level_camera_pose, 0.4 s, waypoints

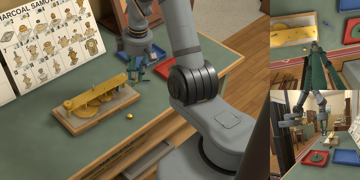R 47 907 1048, 0 100 0, 22 0 97, 26. Base. Camera 1017, 4 67 74, 100 -5 0
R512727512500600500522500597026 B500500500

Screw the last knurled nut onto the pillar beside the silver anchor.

R504718522500600500442500581020
